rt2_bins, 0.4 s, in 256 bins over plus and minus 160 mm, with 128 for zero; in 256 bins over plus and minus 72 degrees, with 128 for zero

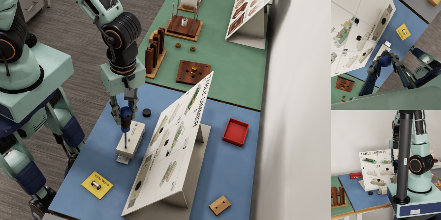R 393 31 1067, 0 0 -100, -53 -85 0, 31. Base. Camera 710 -442 1750, -25 61 -76, 89 46 7

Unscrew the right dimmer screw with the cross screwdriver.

0 129 130 128 128 127 213 254 128 128 128
